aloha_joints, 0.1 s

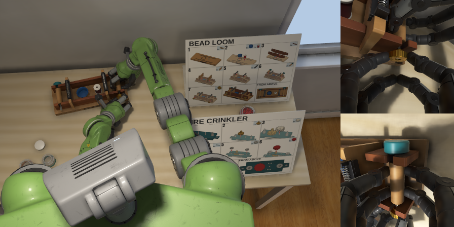R joints -15 47 16 15 58 -92 116, 622 79 47, -8 49 -87, 15 -85 -50, 15, tips 18 -15 145, 18 16 146, -18 16 145, -18 -16 145. L joints -13 -36 55 71 22 -48 133, 547 65 37, 71 -27 -65, 15 -84 52, 21, tips 19 19 146, 18 -18 146, -18 -7 143, -18 6 142. Torso joints 734. Base. Camera -89 -91 1469, 37 -2 -93, -6 -100 0
[-0.221, -0.633, 0.963, 1.241, 0.386, -0.836, 2.316, 0.17, 0.019, 0.019, 0.146, 0.018, -0.018, 0.146, -0.018, -0.007, 0.143, -0.018, 0.006, 0.142, -0.266, 0.828, 0.272, 0.270, 1.012, -1.609, 2.027, 0.12, 0.018, -0.015, 0.145, 0.018, 0.016, 0.146, -0.018, 0.016, 0.145, -0.018, -0.016, 0.145, 0.734, 0.000, 0.000, 0.000]

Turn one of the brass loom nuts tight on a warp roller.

[-0.332, -0.604, 1.015, 1.200, 0.123, -1.001, 2.505, 0.05, 0.019, 0.014, 0.144, 0.018, -0.011, 0.144, -0.018, -0.009, 0.144, -0.018, 0.008, 0.143, -0.266, 0.833, 0.256, 0.269, 1.007, -1.600, 2.020, 0.00, 0.018, 0.006, 0.134, 0.018, -0.012, 0.131, -0.018, -0.012, 0.133, -0.018, 0.013, 0.130, 0.734, 0.000, 0.000, 0.000]
